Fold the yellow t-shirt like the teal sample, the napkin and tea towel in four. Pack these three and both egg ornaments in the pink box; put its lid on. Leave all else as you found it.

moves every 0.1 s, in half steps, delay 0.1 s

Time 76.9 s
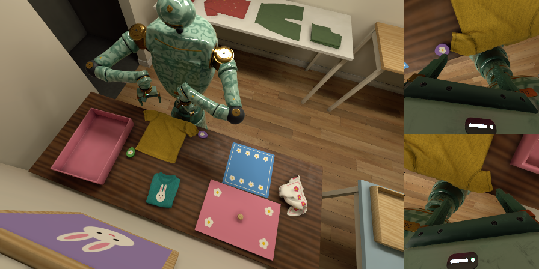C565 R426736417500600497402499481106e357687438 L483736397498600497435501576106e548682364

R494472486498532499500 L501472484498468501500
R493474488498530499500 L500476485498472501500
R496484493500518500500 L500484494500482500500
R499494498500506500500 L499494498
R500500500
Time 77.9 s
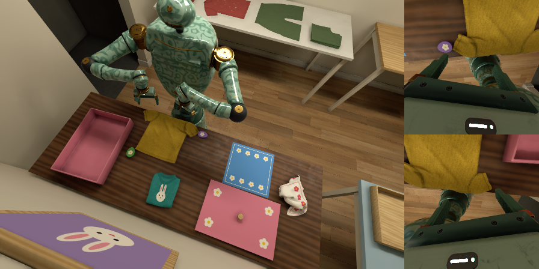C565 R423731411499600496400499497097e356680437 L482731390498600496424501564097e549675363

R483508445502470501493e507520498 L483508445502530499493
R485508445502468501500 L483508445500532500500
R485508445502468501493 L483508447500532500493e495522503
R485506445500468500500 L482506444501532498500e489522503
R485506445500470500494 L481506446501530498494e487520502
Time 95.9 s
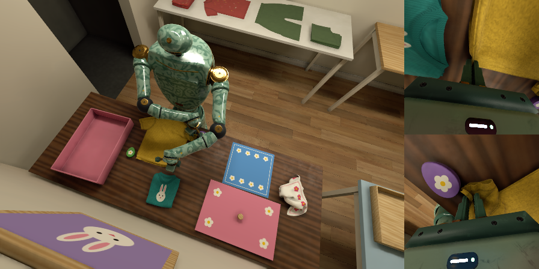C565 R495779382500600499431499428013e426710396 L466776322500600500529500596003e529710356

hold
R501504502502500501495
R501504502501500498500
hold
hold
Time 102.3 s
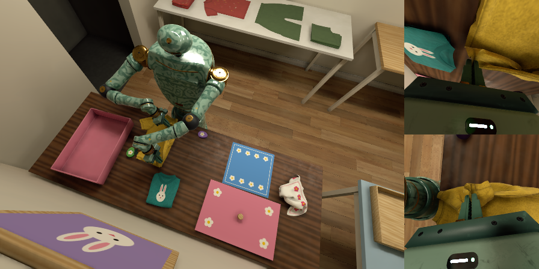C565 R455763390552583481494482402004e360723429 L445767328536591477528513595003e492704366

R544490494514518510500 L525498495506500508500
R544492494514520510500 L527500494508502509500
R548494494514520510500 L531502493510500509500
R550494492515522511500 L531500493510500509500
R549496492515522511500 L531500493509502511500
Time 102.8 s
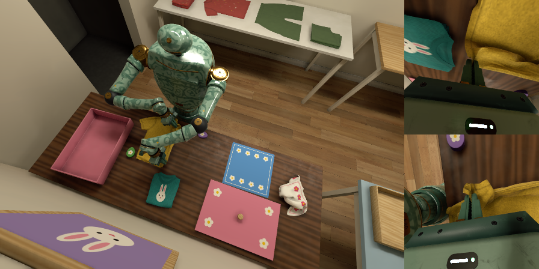C565 R468760388540591485476495403004e373718413 L452766326527595484528508596003e503702360

R547498491515522511500 L530502492507500511500
R545502491513520512500 L527504494507500511500
R543508490510518516500 L525506495509500511500
R540518491510518516500 L523510494509500511500
R538526493510518516500 L520516496507500511500
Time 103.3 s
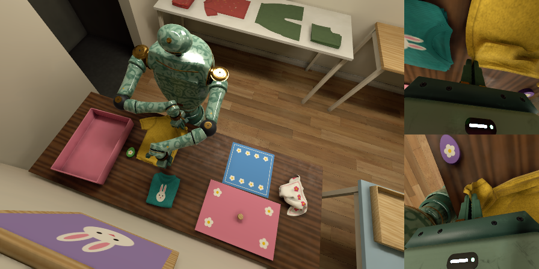C565 R480761385526596490459502409004e392710400 L459767324517598492528503596003e515703356

R536534492508518515500e567506485 L518520495507500511500
R534534492509516513500 L516520496507500511500
R520522496506510508500 L511514499
L502504499501500502500
hold
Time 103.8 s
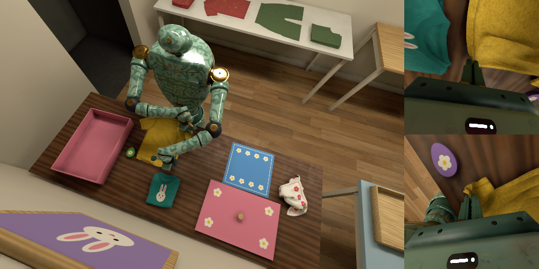C565 R487769383514599495447503415004e408710396 L463772322510599497528500596003e522707356

hold
hold
hold
hold
R488492505495494490500 L493494504494500492500
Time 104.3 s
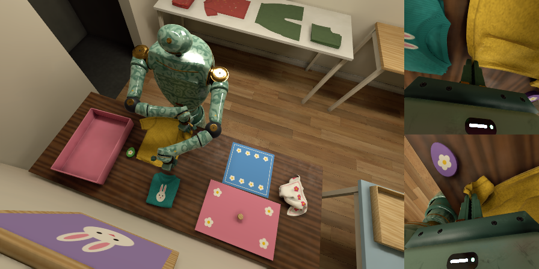C565 R487769383514599495447503415004e408710396 L463772322510599497528500596003e522707356

R477486508491486483500 L483490507491500483500
R469486512487482479500 L477488508488500478500
R469488512487482479500 L479490506488500478500
R471492512487484479500 L484494505487500479500
R469494512487484481500 L482494505487500481500
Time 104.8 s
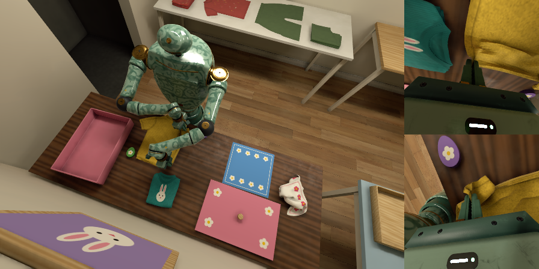C565 R481766385530595489459502409004e394715401 L459770324525596489528504596003e512705357

R467498511486482483500 L481496507489498482500
R467498511486482485500 L483498507491498483500
R469498512486482485500 L486500506490498484500
R471496512488484486500 L486500504490500484500
R481498509492490491500 L491500503493500489500
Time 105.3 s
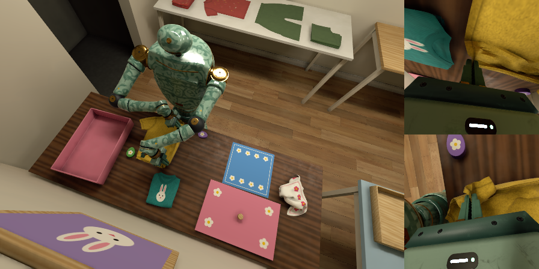C565 R472765388546587483474495403004e378722412 L454770325540589480528509596003e499705362

R493500504497496497500
hold
hold
R500498500
hold
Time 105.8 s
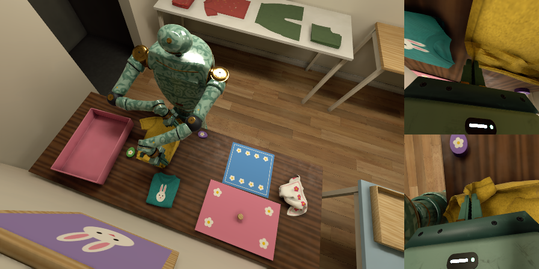C565 R471765389549585482477493403004e373724416 L454770325543588478528510595003e495705364

hold
R488504505497494497500 L495500503498500499500
R475510507491490495500 L489502503496500499500
R470512510490490493500 L486504504495500496500
R472512510490490493500 L486504504
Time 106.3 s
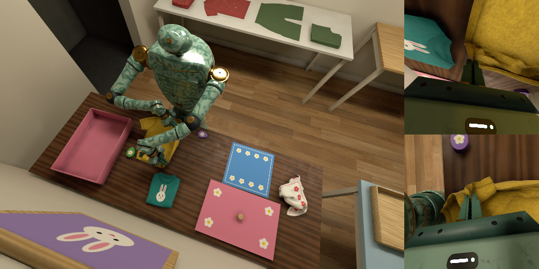C565 R467766390552583481481490402004e370725419 L452770326544587477528511595003e494705365

R470512510490488493500 L486504504496498499500
R470512510489488495500 L486504504494498498500
R470512510487488494500 L486504504494500498500
R472510508490490493500 L488502505496500499500
R484506505493494496500 L493500504498500499500
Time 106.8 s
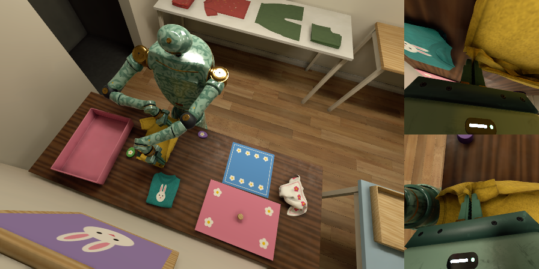C565 R459770392559578479490481402004e361727431 L448772327546585474528514595003e488707369

L498500501
hold
hold
hold
L499498502
hold
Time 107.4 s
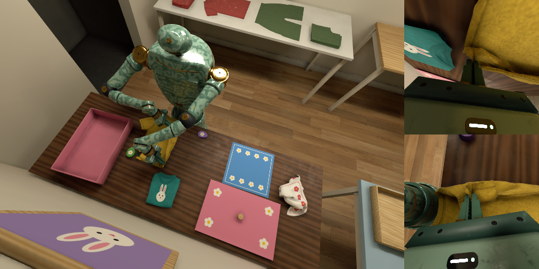C565 R458770392561576478492479403004e359728435 L448772327546585474528514595003e487707370

hold
R499508504 L502506501
R498518506500500500510 L502510499500500500510
R499516504500500500504 L502510499500500500504
R498508501500500500503 L502504499498500499506
L501502498
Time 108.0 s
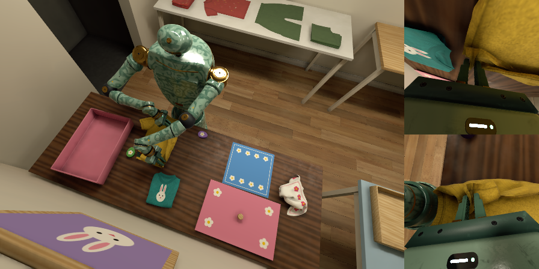C565 R457773393561576478492479403005e359729436 L448773327546585474528514595006e486708370

R499500504500500500513 L499500498500500500513
L497500497
R499500504500500500508 L494498498499500502509
R495498503501500502500 L494496500501500504500
R491494503503500505506 L491494503502500507506
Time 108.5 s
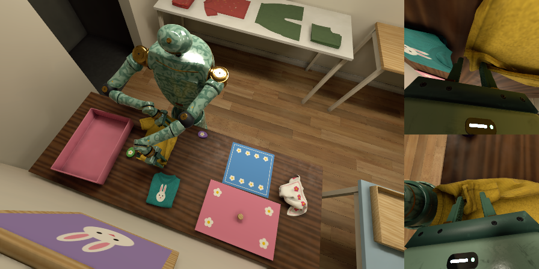C565 R457773393561576478492479403037e358729437 L447774326546585474528515595038e485709372

R481484507502500507500 L485488508503500511500
R472474510503500509507 L479480513504500514506
R467470513503500511500 L479472513504500516500
R464466514505502512506 L483470514505498516507
R460466513509510513500 L497466516507490517500
